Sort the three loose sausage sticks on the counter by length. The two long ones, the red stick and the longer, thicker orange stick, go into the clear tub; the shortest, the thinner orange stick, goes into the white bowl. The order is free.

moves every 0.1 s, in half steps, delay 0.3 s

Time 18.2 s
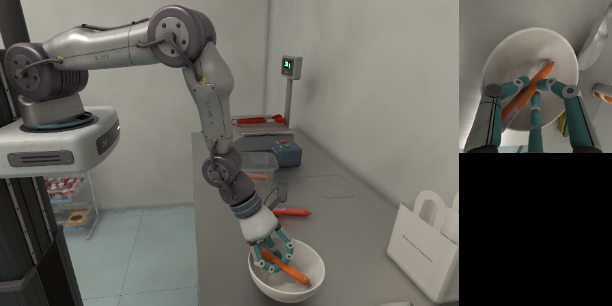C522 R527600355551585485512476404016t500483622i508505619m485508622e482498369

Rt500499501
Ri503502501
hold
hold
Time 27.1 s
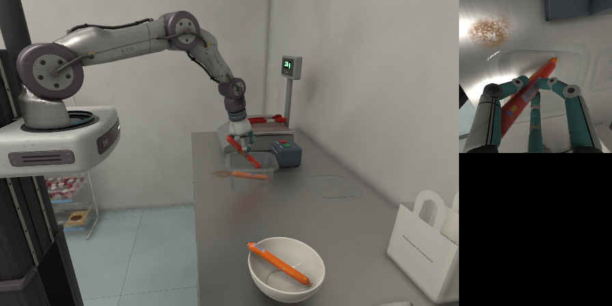C522 R516587468519597515587490452017t500482622i510506620m486508622e469493432

R500516497500498500500i502501501
R500508497t500501499i500500501m501499499
R500502497500500500500t500499500i500500499m499500500
Rt500497500i502501500m497502500
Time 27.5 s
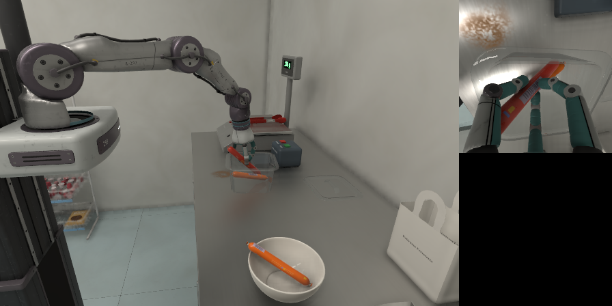C522 R517595469515598511588492454018t500481623i511506620m486508622e470506434

Rt500495500i504502500m496502500
Rt500492500i509505502m493504501
Rt500495500i509505502
Ri508504502m495503501
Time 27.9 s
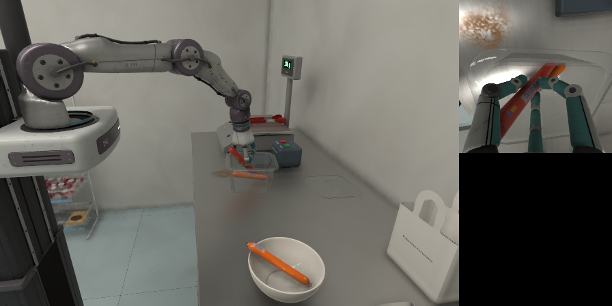C522 R517596469515598511588492454022t500479623i512507620m484509622e470508434

Ri505503501
hold
hold
hold
